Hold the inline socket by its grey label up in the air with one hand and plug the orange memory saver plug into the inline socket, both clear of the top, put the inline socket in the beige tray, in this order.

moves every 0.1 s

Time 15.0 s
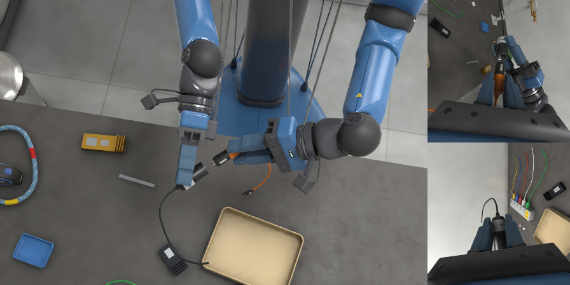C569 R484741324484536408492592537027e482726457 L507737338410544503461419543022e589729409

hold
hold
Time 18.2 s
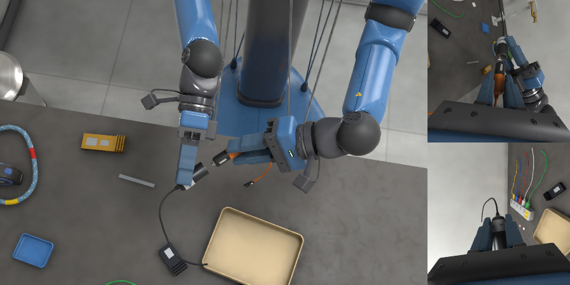C569 R484741324484536408491592537027e482726457 L507737338410544502461419543022e589729409

hold
hold
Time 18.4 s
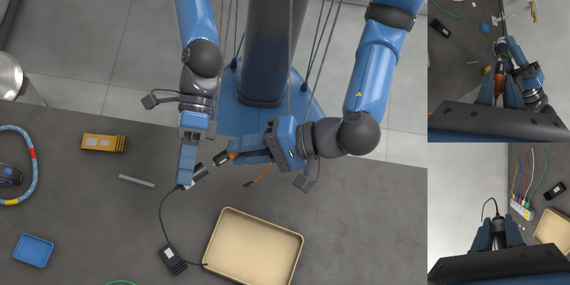C569 R484741324484536408491592537027e482726457 L507737338410544502461419543022e589729409

L496500499
L492500497501499499500
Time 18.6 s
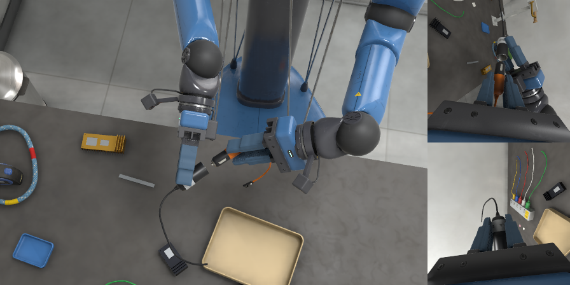C569 R484741324484536408491592537027e482726457 L506737338410544502461419543022e588729409

L491500495
L491501494
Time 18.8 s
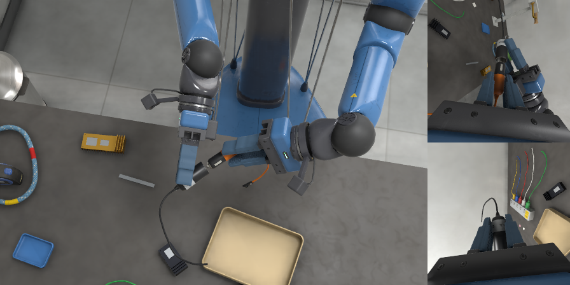C569 R484741324484536408491592537027e482726457 L504737337411545502460419542022e587729407

L489502493
L487502492
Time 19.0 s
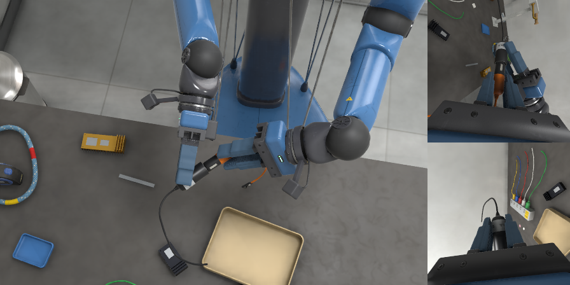C569 R484741324484536408491592537027e482726457 L502737336411545502460419542022e586729405

R501500500 L486502490
R502500501500499499500 L485502490
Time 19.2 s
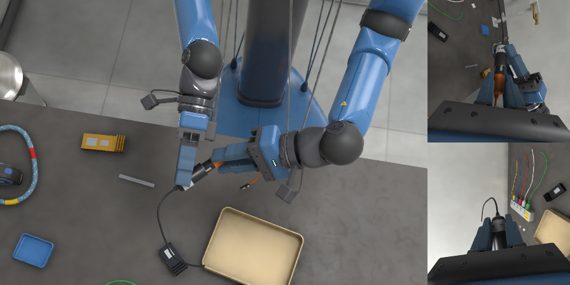C569 R484741324483535408491592537027e482726457 L499738334411546503460419542022e585728403

L484502490
L483502489
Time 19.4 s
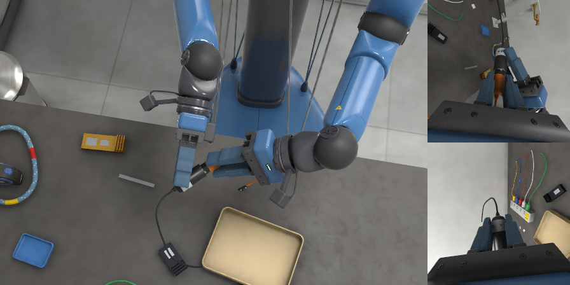C569 R483741323482536408492592537027e482726456 L497738332411546503459419542022e583727401

L486501491
L490500494
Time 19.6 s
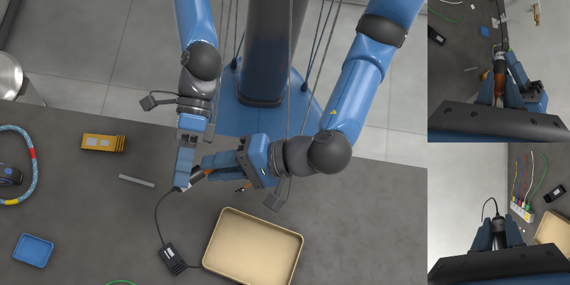C569 R483741323482536408492592538027e482727456 L495739331411546503460419542022e582727399

hold
L493500497
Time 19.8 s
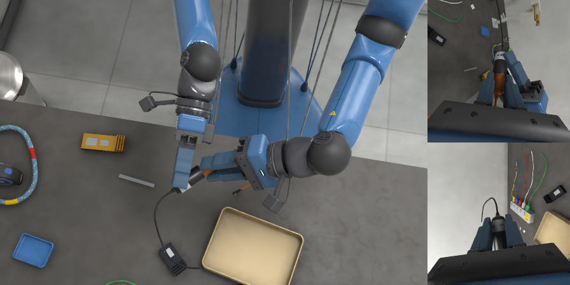C569 R482741323482536408492592538027e482727456 L495739331411546504460419542022e582727399

L498499499
L502498502
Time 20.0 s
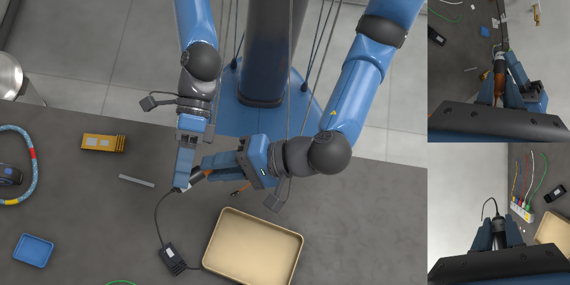C569 R483741323482535408492592537027e482727456 L495739331411546503459419542022e583727399

L505498505
L506498505
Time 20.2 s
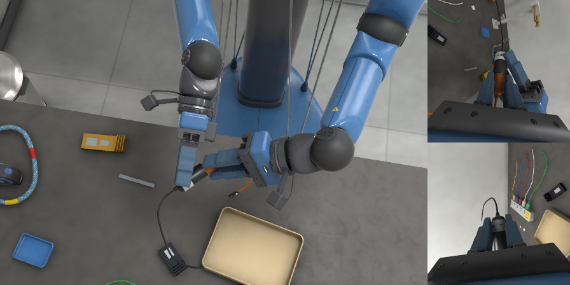C569 R484741324483535408491592537027e482726457 L496738331411546502459419542022e583727401

L505498504
hold
